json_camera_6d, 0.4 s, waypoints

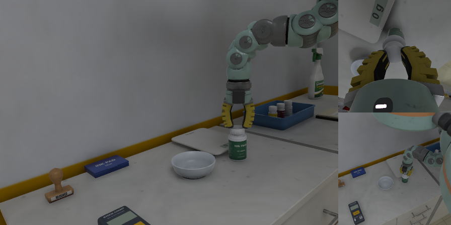R 198 30 801, 4 97 25, 97 1 -23, 25. Camera 350, -7 -97 -24
{"arm": {"position": [0.198, 0.030, 0.801], "rotation": [0.223, -0.251, 0.942, 0.974, 0.013, -0.227], "gripper": 0.025}}

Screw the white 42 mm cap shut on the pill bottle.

{"arm": {"position": [0.197, 0.025, 0.799], "rotation": [0.222, -0.253, 0.941, 0.974, 0.011, -0.227], "gripper": 0.073}}
